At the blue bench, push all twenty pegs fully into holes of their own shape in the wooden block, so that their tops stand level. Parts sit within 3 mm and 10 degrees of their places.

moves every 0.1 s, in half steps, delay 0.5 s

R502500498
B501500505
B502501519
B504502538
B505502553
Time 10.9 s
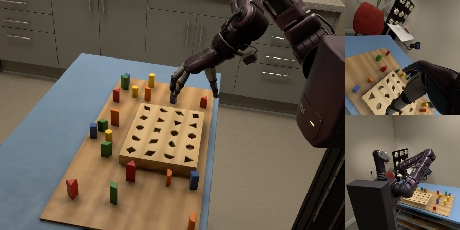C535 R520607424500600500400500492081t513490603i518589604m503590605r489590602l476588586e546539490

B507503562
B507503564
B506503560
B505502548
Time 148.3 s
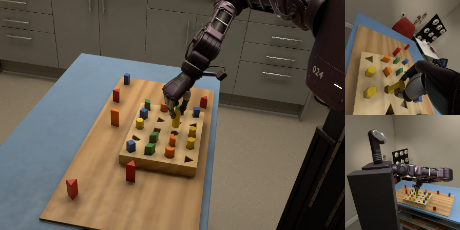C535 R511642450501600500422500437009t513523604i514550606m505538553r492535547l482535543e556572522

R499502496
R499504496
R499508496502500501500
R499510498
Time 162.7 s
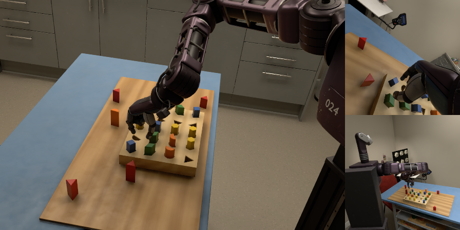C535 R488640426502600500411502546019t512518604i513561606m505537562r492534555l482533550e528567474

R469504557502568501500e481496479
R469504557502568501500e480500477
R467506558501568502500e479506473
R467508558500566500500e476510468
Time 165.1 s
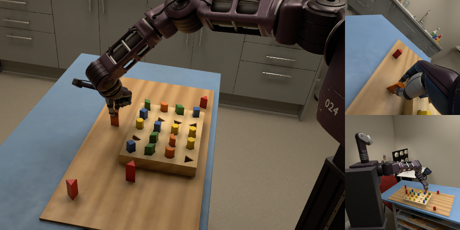C535 R466653465500600500531500595005t512526605i513549606m505537562r492534555l482533550e511567453

R508466491500474500500t502512496m500500497r500500498l501500498
R511468488500454500500r500500498l500500498e522460539
R514476485500436500500m500500497r500500498l500500498
R517482480500428500500e537480552
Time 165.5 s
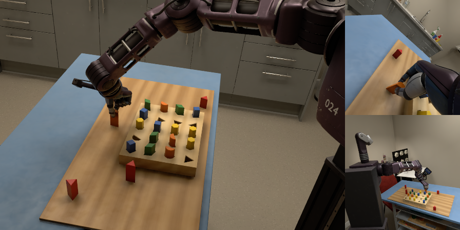C535 R466653465500600500530500595003t512527604i514548606m506537560r492534553l482533548e511567453

R516486478500428500500m500500498r500500498l500501498e546498557
R516486476500428500500m500500498r500501498e556510560
R516488478500428500500e557512556
R516488478500428500500e557510552
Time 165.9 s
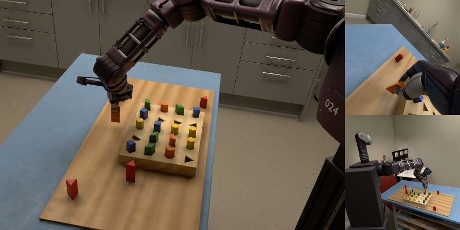C535 R467647463500600500506500600003t513527604i514548605m506537557r492534551l482533546e514562459

R516490476498428501500e555510544
R516492476498428501500i501488496m500501499r500501499l500501499
R516492478499426502500
R516492478500426500500
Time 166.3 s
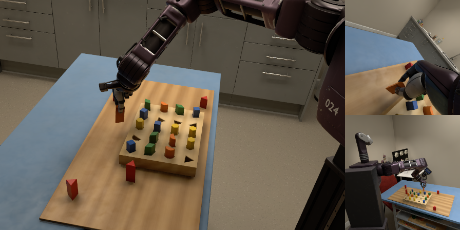C535 R470644459501600500454500589003t513527604i514548605m506537554r492534549l482534544e523560470

R516494476500428500500
R516494476498428501500t503511497i502487495r499501499
R516494476498426501500
R516494476499428498500
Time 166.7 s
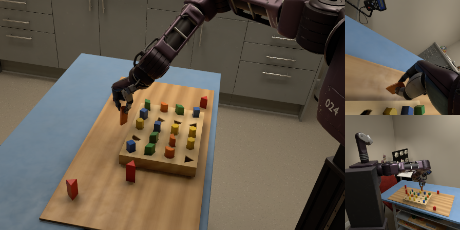C535 R473643454500600500416500554003t513527604i514548606m506538553r492535548l482535543e534562479

R516496478499430498500
R515496479498434501500t500512496
R515496479498436501500
R514498477500438500500
